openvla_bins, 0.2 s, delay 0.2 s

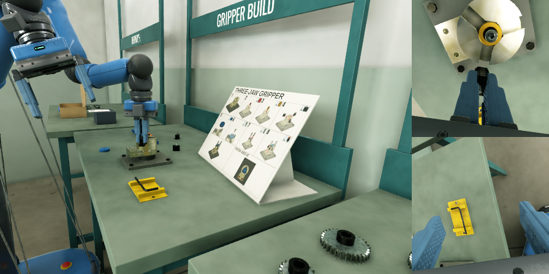R -286 -68 509, 36 93 7, -87 36 -35, 94. L -205 4 811, -4 97 24, 100 3 1, 11. Base. Camera 305, 3 -97 -24

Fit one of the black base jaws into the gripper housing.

128 128 128 128 128 128 255 128 128 128 128 129 128 0 128 128 128
